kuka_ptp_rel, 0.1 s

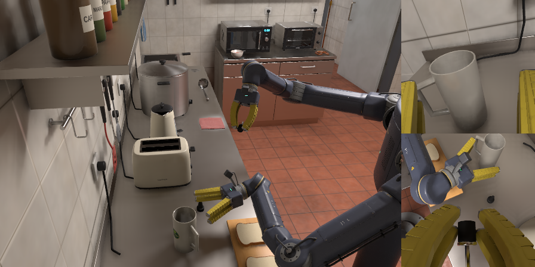R joints 84 20 -58 87 -113 99 -49, 634 47 349, 3 64 -77, 100 -7 -2, 22. L joints 53 34 -72 104 27 -134 -48, 705 312 139, 75 64 -14, 63 -76 -12, 110. Camera 409 1119 945, 30 -82 -50, -94 -34 0

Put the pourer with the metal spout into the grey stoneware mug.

R: PTP_REL {A1 0.15, A2 0.16, A3 0.03, A4 -0.04, A5 0.15, A6 0.14, A7 -0.15}
R: GRIP(17.2)
L: PTP_REL {A1 -0.91, A2 -2.77, A3 3.42, A4 -2.72, A5 1.44, A6 -2.91, A7 0.83}
